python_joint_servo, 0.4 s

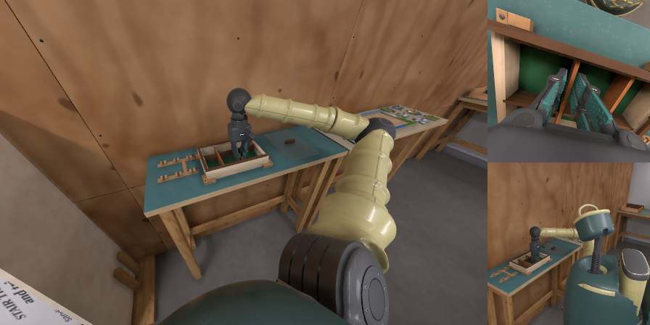R joints 138 86 57 126 101 100 -117, 516 -464 41, 1 0 -100, 40 92 0, 18. Torso joints 457. Camera 110 -63 457, 54 -57 -62, -72 -69 0
arm.servo_j([2.408, 1.500, 0.992, 2.196, 1.760, 1.742, -2.037])
arm.gripper.move(0.018)
torso.move(0.457)

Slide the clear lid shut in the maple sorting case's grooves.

arm.servo_j([2.445, 1.483, 1.018, 2.175, 1.806, 1.787, -2.036])
arm.gripper.move(0.044)
